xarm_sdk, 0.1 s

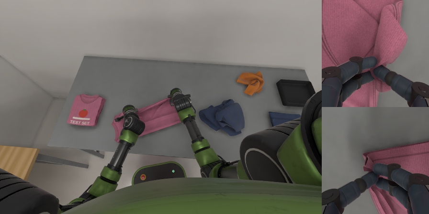R 549 -169 48, 34 6 -94, -94 6 -34, 0, tips 0 -5 141, 12 6 144, -12 6 144. L 476 95 77, 35 6 -94, 91 23 35, 0, tips 0 6 141, 12 -6 144, -12 -7 144. Base. Camera 94 -12 902, 44 -8 -90, -18 -98 0
right.set_servo_cartesian([549.3, -169.0, 48.2, -160.2, 4.2, -92.0])
right.set_gripper_position(0)
right.move_thumb(0.0, -4.8, 141.0)
right.move_index(11.5, 5.5, 143.9)
right.move_middle(-11.5, 6.5, 144.5)
left.set_servo_cartesian([475.7, 94.6, 76.8, 159.6, 1.7, 103.9])
left.set_gripper_position(0)
left.move_thumb(0.0, 5.7, 141.0)
left.move_index(11.5, -6.2, 143.7)
left.move_middle(-11.5, -6.7, 143.7)
base.move(0.0, 0.0, 0.0)

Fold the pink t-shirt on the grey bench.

right.set_servo_cartesian([542.2, -169.6, 43.8, -157.7, 4.8, -91.8])
right.move_thumb(0.0, 11.9, 131.7)
right.move_index(11.5, -8.9, 136.7)
right.move_middle(-11.5, -10.2, 136.2)
left.set_servo_cartesian([456.1, 92.3, 64.4, 157.4, 2.7, 106.3])
left.move_thumb(0.0, -11.4, 131.0)
left.move_index(11.5, 8.3, 136.6)
left.move_middle(-11.5, 8.0, 136.6)
base.move(0.1, -0.1, 0.0)
